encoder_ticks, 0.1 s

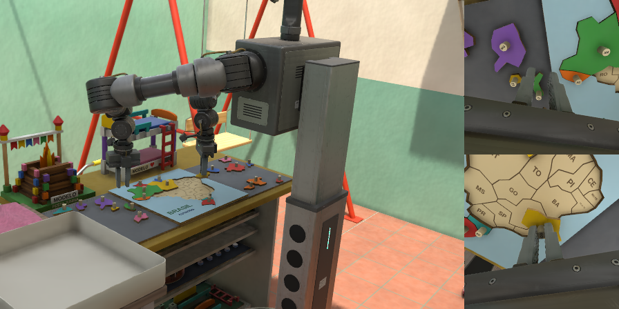R joints 81 -3 -116 99 -66 -13 -43, 387 -4 83, 0 0 -100, 82 -58 0, 11. L joints 73 42 -99 95 -71 -15 119, 490 309 82, 1 0 -100, -40 -92 0, 21. Torso joints 814. Base. Camera -889 1477 798, 58 -75 -31, -78 -63 7
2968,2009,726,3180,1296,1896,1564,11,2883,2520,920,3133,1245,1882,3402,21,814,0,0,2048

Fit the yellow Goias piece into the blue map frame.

2973,1973,715,3146,1309,1916,1455,0,2892,2552,897,3148,1267,1890,3366,21,813,0,0,2048
